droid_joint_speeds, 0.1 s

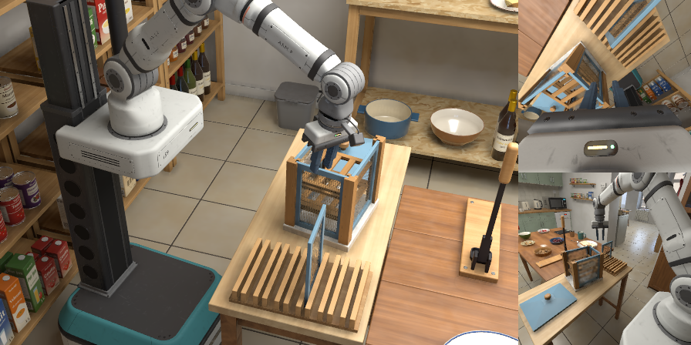R joints 12 39 76 1 76 21, 640 -123 278, -17 5 -98, -55 -83 5, 28. Torso joints 538. Camera 1003 -1265 1122, -33 74 -59, 91 41 0

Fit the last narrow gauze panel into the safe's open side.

[0.22, 0.04, -0.12, 0.09, -0.16, 0.76, 0.75, 0.000]
